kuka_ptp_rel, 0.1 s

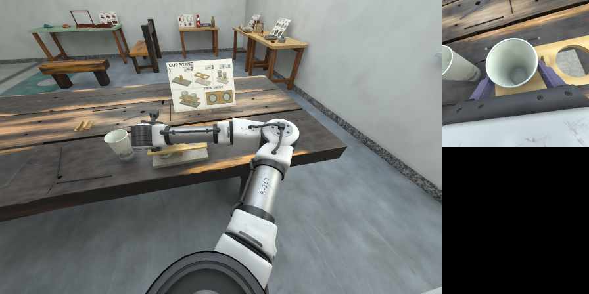R joints 44 98 -90 121 50 -77 -97, 801 122 124, 73 1 -68, 2 -100 0, 88. Torso joints 546. Base. Camera 251 -18 563, 71 -15 -68, -21 -98 0

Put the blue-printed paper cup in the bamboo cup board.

PTP_REL {A1 0.27, A2 0.83, A3 1.77, A4 0.77, A5 1.81, A6 -0.29, A7 -0.85}
